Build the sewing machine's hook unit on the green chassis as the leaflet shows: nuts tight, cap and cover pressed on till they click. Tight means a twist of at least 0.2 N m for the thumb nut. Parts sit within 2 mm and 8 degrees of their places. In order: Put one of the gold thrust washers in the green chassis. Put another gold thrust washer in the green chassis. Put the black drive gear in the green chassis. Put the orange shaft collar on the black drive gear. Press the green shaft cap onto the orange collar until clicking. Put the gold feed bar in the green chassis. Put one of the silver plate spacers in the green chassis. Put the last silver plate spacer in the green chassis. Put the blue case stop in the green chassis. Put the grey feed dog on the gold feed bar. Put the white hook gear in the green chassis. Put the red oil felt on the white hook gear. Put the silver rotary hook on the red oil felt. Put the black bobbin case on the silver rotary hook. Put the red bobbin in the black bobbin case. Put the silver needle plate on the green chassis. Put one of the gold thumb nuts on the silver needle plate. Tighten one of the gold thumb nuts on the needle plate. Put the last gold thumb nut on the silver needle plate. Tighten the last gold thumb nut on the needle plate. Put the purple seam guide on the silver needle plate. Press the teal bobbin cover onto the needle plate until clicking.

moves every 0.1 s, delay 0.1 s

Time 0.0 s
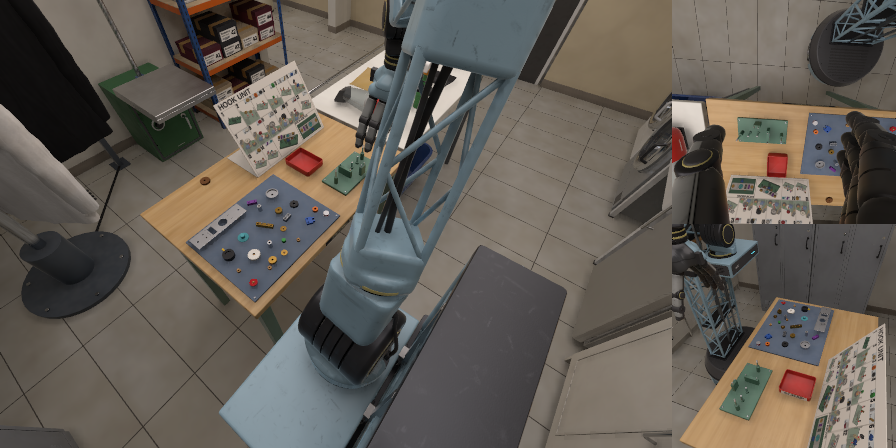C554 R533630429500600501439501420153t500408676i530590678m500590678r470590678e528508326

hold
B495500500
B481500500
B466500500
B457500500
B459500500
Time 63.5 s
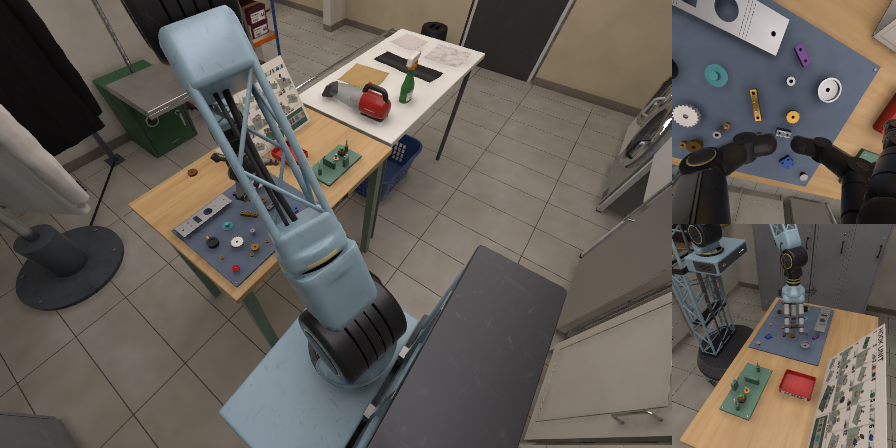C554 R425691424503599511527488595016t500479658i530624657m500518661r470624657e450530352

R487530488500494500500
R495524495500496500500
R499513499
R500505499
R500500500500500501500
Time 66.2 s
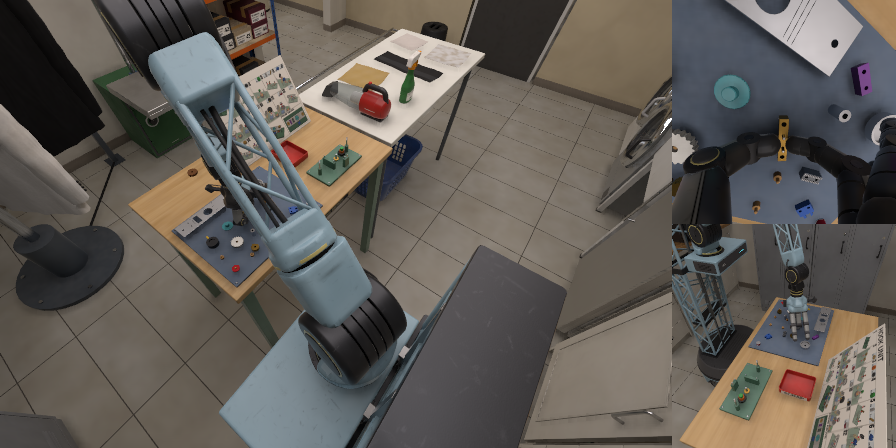C554 R418711417502599513517487598005t500484658i530620661m500512660r470622659e441541358

Ri500492506r500492506
Ri500492506r500492506
Ri500492505r500492505
R500499500i500492505r500492505
R500492500i500492505r500492505
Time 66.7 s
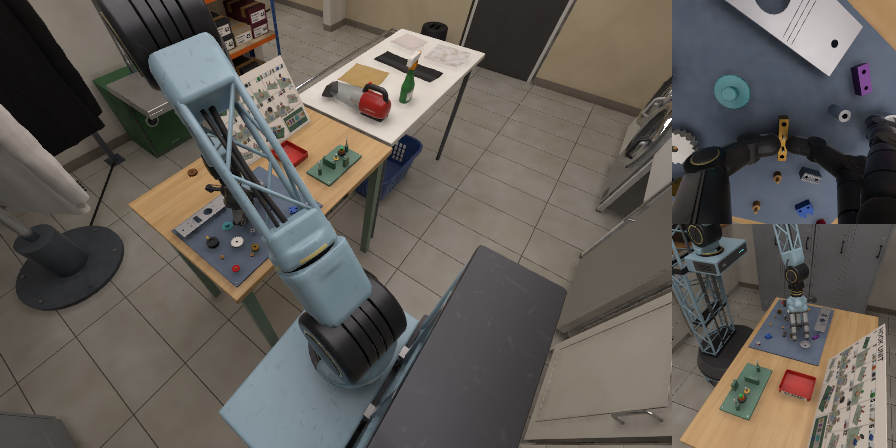C554 R418711418502599513517487598005t500484658i530608669m500512660r470609669e441541358

R500482500i500492505r500492505
R501470500500497500500i500493504r500492504
R503462502500493500500
R511460510500485500500r500496502
R519463517499478500500r500496501
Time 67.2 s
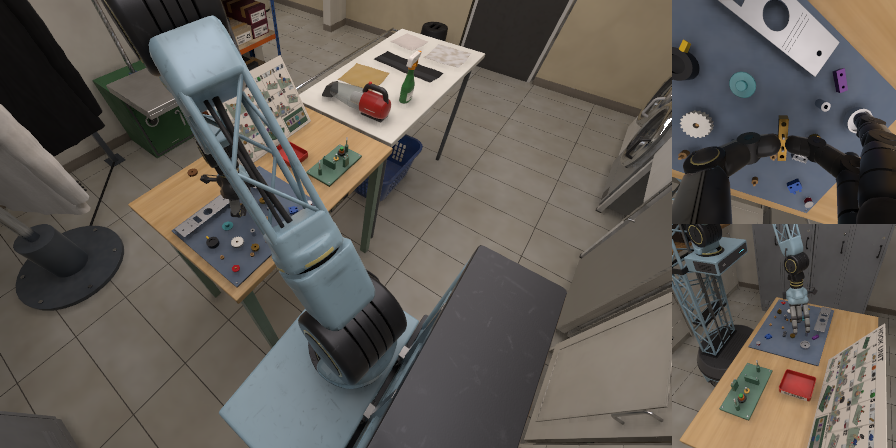C554 R419697418500599513509487599005t500484658i530598675m500512660r470598675e446534353

R525471522499474500500
R527481523500473500500e537491511
R527488523500473500500e528496511
R526491524499473500500e524499512
R526494524499472500500e527502516
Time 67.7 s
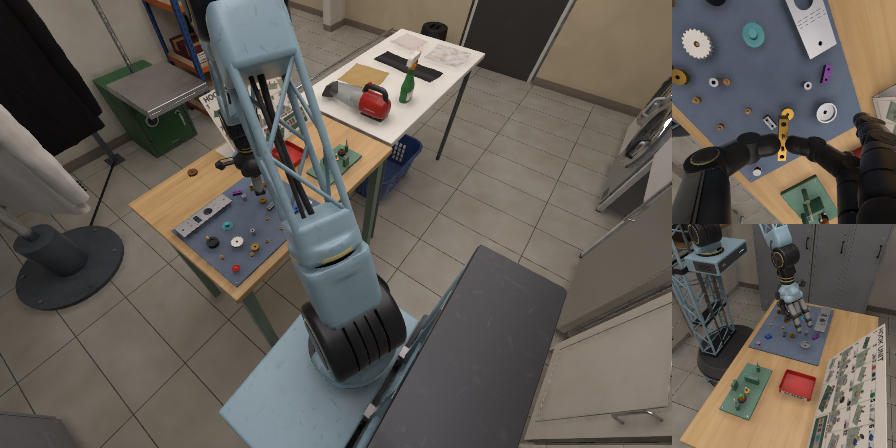C554 R432685430495599512462487592005t500484658i530598675m500512660r470594676e466526356

R525498522500472500500
R525499522500473500500
R526499523500471500500
R527499523500469501500
R527499524500469501500
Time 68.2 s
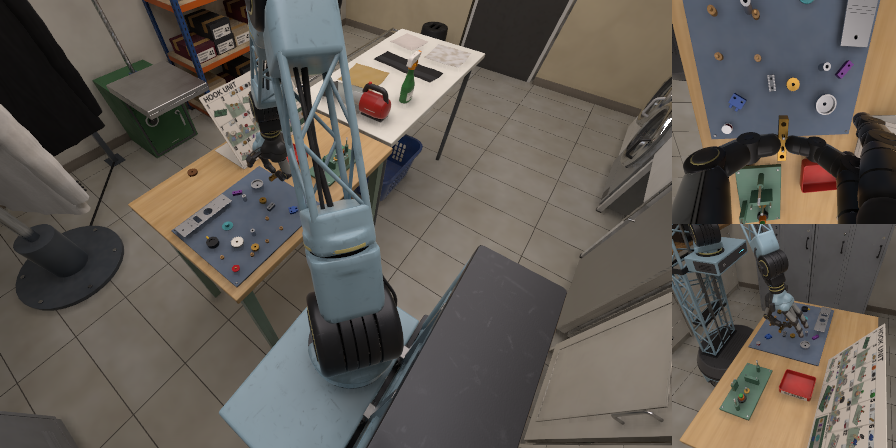C554 R446684442491599508420488559005t500484658i530598675m500512660r470594676e482528366

R529500526500466501500
R530500528500463500500
R534500530500462500500
R535500532500460501500
R537500534500459501500
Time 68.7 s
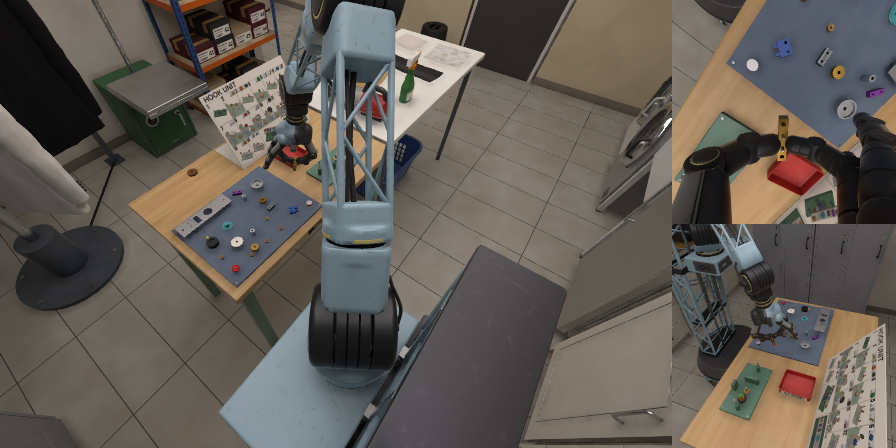C554 R462684456488599500401488496005t500484658i530598675m500512660r470594676e504536377

R540500536500459500500
R541501537501461500500
R542503538501464501500
R539509535500469500500
R527520524500480500500
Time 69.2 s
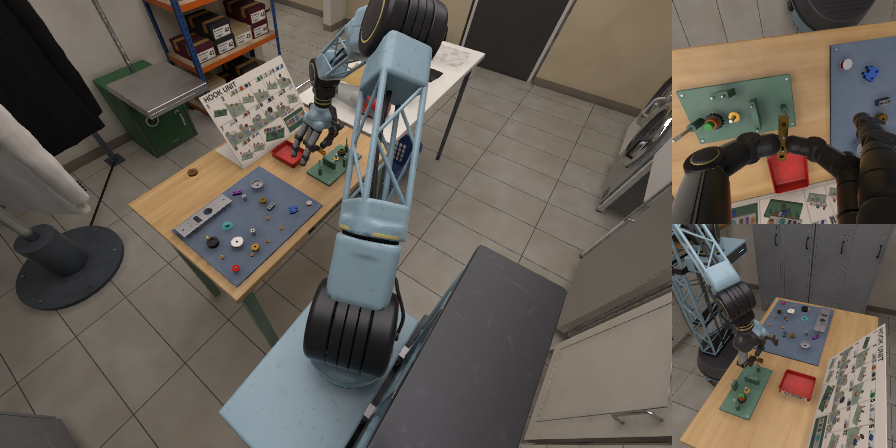C554 R484685476490599492428487431005t500484658i530598675m500512660r470594676e524552389

R512528512501490500500
R503525504
R500517500
R499509499
hold
